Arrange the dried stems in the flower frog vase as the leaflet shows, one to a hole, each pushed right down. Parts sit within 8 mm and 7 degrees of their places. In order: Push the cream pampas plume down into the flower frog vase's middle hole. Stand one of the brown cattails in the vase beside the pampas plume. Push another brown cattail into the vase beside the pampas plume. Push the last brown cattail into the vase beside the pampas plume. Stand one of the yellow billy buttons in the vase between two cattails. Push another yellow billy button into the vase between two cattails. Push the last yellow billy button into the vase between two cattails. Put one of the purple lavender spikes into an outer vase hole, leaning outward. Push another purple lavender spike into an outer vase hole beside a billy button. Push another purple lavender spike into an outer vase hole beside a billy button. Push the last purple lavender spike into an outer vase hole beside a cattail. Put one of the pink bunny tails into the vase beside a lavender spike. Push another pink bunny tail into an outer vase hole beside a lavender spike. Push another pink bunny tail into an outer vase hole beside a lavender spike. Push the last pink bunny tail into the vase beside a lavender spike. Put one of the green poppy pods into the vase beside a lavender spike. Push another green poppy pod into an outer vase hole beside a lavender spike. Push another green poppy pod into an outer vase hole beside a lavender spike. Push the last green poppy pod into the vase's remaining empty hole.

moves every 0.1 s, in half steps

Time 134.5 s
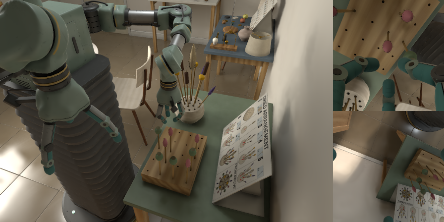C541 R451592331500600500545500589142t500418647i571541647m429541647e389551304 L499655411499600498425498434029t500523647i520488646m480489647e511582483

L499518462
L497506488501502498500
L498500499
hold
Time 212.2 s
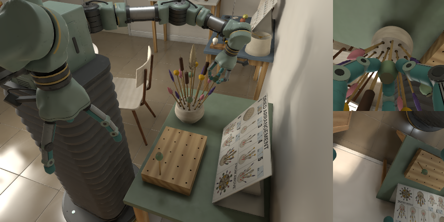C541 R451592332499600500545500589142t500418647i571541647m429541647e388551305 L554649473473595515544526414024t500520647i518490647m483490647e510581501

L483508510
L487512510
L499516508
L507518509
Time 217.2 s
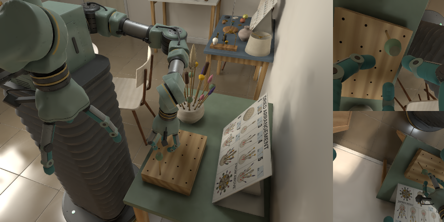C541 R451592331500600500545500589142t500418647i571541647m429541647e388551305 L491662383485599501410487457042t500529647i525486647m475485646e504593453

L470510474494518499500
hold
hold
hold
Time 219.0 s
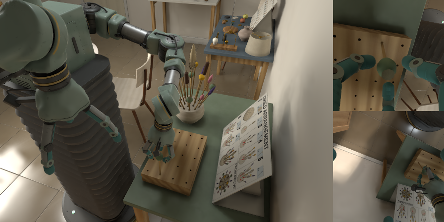C541 R451592331500600500545500589142t500418647i571541647m429541647e388551305 L489670380485599500407486466042t500529647i525486647m475485646e501598450

hold
hold
Lt500495500i495502500m503502500
Lm504502500
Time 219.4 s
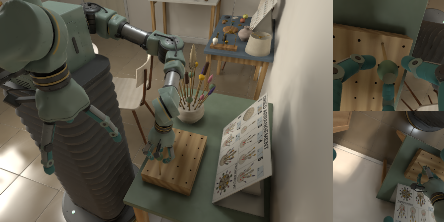C541 R451592331500600500545500589142t500418647i571541647m429541647e388551305 L489671380485599500407486466038t500527647i524487647m476486646e501599450

Lt500494500i495503500m504502500
Lt500494500i495503500m504502500
Lt500495500i495503500m504503500
Lt500495500i495503500m504503500
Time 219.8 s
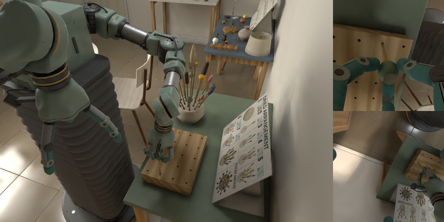C541 R451592331500600500545500589142t500418647i571541647m429541647e388551305 L489671380485599500407486466027t500521647i519489647m481489647e501599450

Lt500500499i499500499m504503500
Lt500497499i496502498m502501499
Lt500492496i490506495m508504496
L498498504t500489496i487508494m510506495
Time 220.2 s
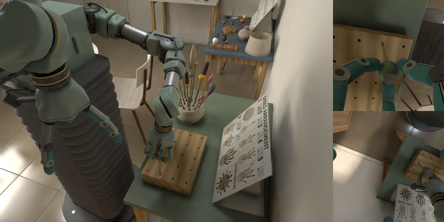C541 R451592331500600500545500589142t500418647i571541647m429541647e388551305 L489671380485599500407486466024t500520647i518490647m482490646e501599450

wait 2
L497462503
L497428503498500499500
L496404500
L494404504
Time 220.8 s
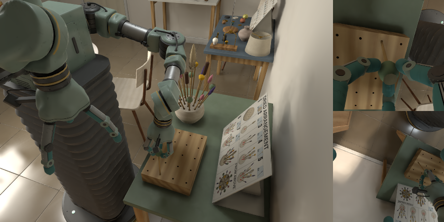C541 R451592331500600500545500589142t500418647i571541647m429541647e389551305 L488663380486599500407486466024t500520647i517490647m482490646e502594450

L493424517
L494444539500502500500
L496466576502506501500
L495476613503510503500
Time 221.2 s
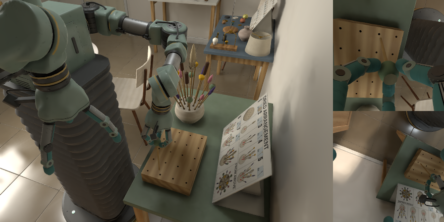C541 R451592331500600500545500589142t500418647i571541647m429541647e388551305 L488653385486599500407487467024t500520647i517490647m482490646e505587455

L497484640502510505500e533498616
L496488653502510505500
L495490654503510503500i488508494m511506495
L493490654503510503500t500489495i486509493m513507494
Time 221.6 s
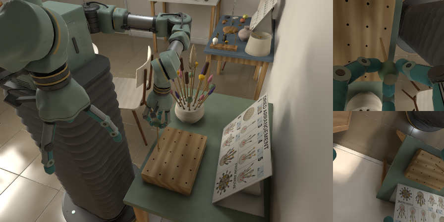C541 R451592331500600500545500589142t500418647i571541647m429541647e389551305 L487651408484599501405485472024t500520647i517490647m482490646e510586476

L493490654504510502500t500488495i485510492m514508493
L493490654502512501500t500487494m515508492
L495488654502512496500
L497488655502514494500i484510492
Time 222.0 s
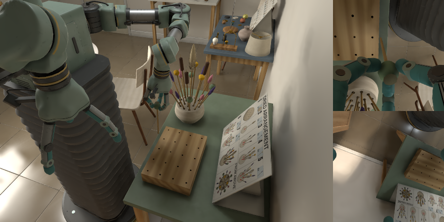C541 R451592331500600500545500589142t500418647i571541647m429541647e388551305 L487650432484599503404485478023t500519646i517490647m483490646e510584499

L499486656501514492500
L501486655500516489500t500491496i489507494m510506495
L507484653501516483500
L517484649501518477500i488508494
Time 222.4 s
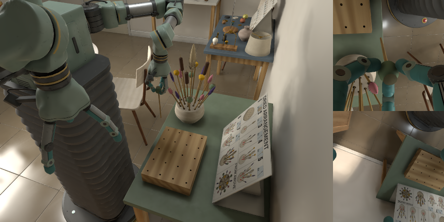C541 R451592332500600500545500589142t500418647i571541647m429541647e388551305 L487648457491599504401491486024t500519646i518490647m483490646e503580523

L531488637500520470500
L542494620500524465500
L548500592502522466500
L546504561504518471500
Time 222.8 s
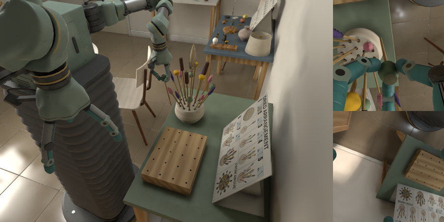C541 R451592332500600500545500589142t500418647i571541647m429541647e389551305 L494647477509600504400509498024t500519646i518490647m483490646e490577545

L533504534503512482500
L518502514502506490500
hold
Lm510506495
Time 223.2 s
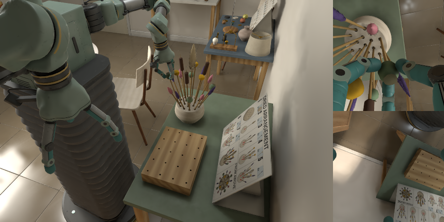C541 R451592332499600500545500589142t500418647i571541647m429541647e389551305 L499648482517598504401517503024t500519646i518490647m483490646e487578548

hold
hold
hold
L498498499
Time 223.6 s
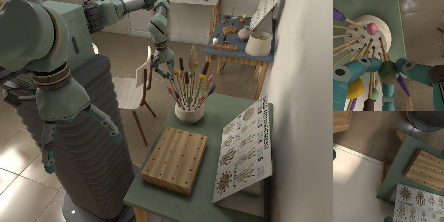C541 R451592332500600500545500589142t500418647i571541647m429541647e389551305 L499648482517598504402517503024t500519646i518490647m482490646e487578548

L497498497
hold
hold
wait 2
L500502504i489507495
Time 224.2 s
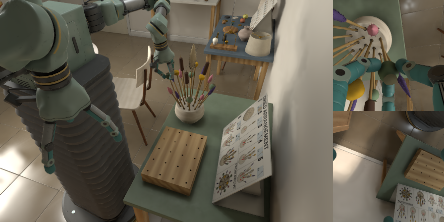C541 R451592332499600500545500589142t500418647i571541647m429541647e389551305 L499648481517598504401517503024t500519646i518490647m482490646e488578548

L504508510
L504512510
L501514507
L490518502
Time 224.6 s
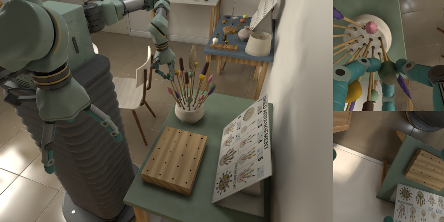C541 R451592332499600500545500589142t500418647i571541647m429541647e389551305 L499650482517598504401517503024t500519646i518490647m483490646e487579549

L481520503
L480528500
L487536501
L501548498
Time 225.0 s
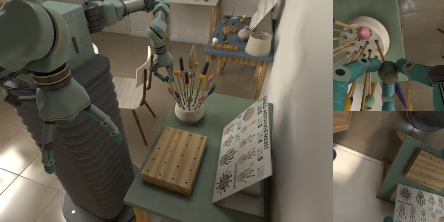C541 R451592332499600500545500589142t500418647i571541647m429541647e389551305 L497654483517598505402517503024t500520647i518490647m483490646e487581548

L512554498
L513542499
hold
hold
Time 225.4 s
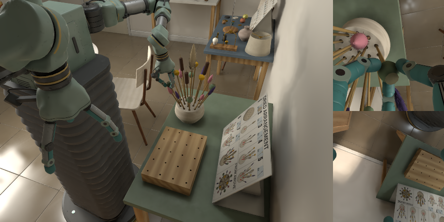C541 R451592332499600500545500589142t500418647i571541647m429541647e389551305 L499662482517598505402517503024t500520647i518490647m483490646e488583547

hold
hold
Lt500495498i494504498m505503498
Lt500501500i499500500m501500500
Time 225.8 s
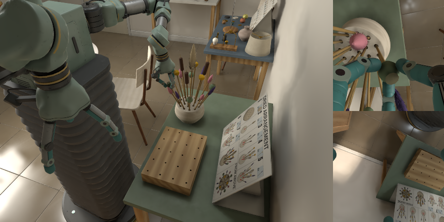C541 R451592332500600500545500589142t500418647i571541647m429541647e389551305 L499662482517598504402517503025t500520647i518490647m482490646e488584547

Lt500501500i501499500m499499500
Lt500502500i502499500m498498500
Lt500503500i503498500m497498500
Lt500504500i503498500m497498500
Li503498500
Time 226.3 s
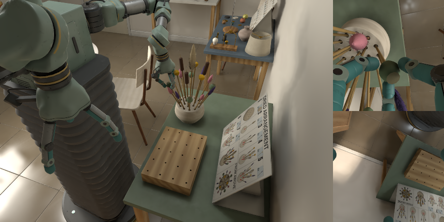C541 R451592332499600500545500589142t500418647i571541647m429541647e389551305 L499662482517598504401517503032t500524647i521488647m479488646e488584547

hold
hold
hold
L493486501t500503500i503498500m497498501
L484464502
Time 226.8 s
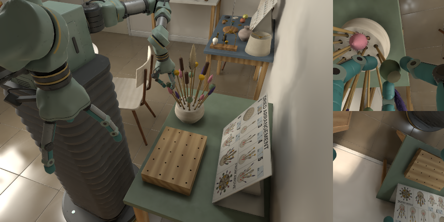C541 R451592332499600500545500589142t500418647i571541647m429541647e389551305 L499662482517598504401517503036t500526647i523487647m478487646e488583547

L477440499
L474424489499500502500
L477410473499500506500t500505500i504497500m495497500
L480398455500500511500
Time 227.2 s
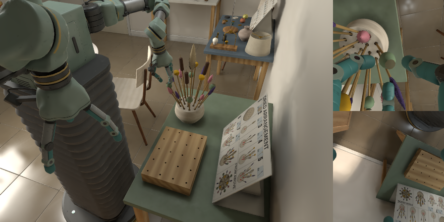C541 R451592332499600500545500589142t500418647i571541647m429541647e389551305 L496651481516599504401516503043t500530647i526485647m475485647e488580548

L483390443
L484386435
L481386433501500498500t500506500i506497500m495497500
L477390436501500494500t500512500i510494500m490495500
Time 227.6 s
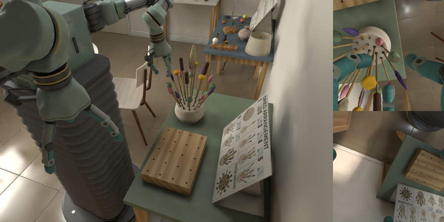C541 R451592332499600500545500589142t500418647i571541647m429541647e389551305 L494634471513599504401513503053t500534647i530483647m470482647e495571538

L477400442501500492500
L480418455501500492500
L485442468t500502499
hold
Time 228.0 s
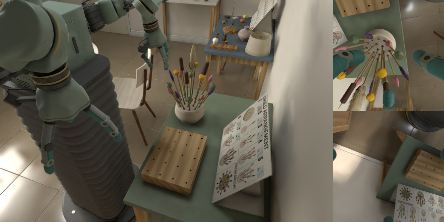C541 R451592331500600500545500589142t500418647i571541647m429541647e389551305 L491620463517598505402517503073t500545647i538478647m462478647e499562528

hold
L498494499
hold
hold
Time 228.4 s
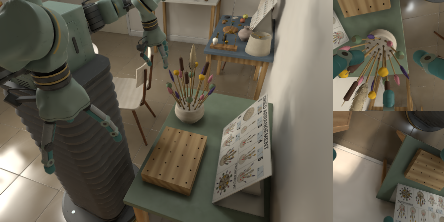C541 R451592332499600500545500589142t500418647i571541647m429541647e389551305 L491618462517598505402517503073t500545646i538477647m461478647e500560526

hold
hold
hold
hold
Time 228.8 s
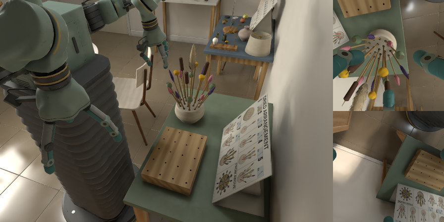C541 R451592331500600500545500589142t500418647i571541647m429541647e389551305 L490618462517598505402517503073t500545646i538477647m461478647e500560526

hold
hold
hold
hold
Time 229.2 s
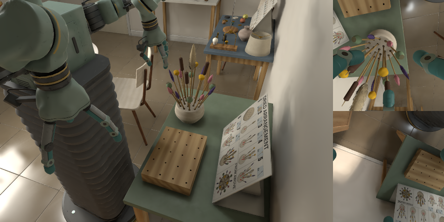C541 R451592331500600500545500589142t500418647i571541647m429541647e389551305 L490618462517598505402517503073t500545646i538477647m461478647e500560526

done
